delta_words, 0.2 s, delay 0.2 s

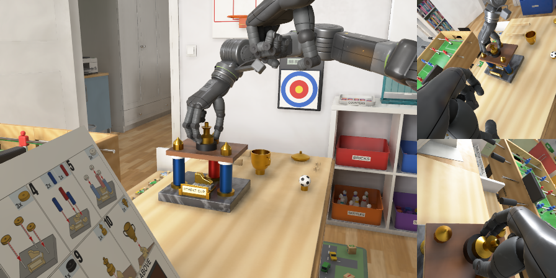R -4 226 900, 0 100 1, -83 1 -56, 39, tips 15 20 124, 24 73 125, 7 74 125, -10 41 66, -21 39 59. L 121 46 586, 12 99 7, 54 0 -84, 28, tips 16 -17 107, 16 -76 108, 6 -44 74, -10 -40 66, -21 -39 60. Base. Camera 1125, 0 25 97, 100 0 0

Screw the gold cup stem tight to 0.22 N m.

R right 0 ccw 44t500500500i500499500m500500500r500500500l500500499 L right 0 close 1t500500500i500500500m500500500r500500500l500500500 B500500500
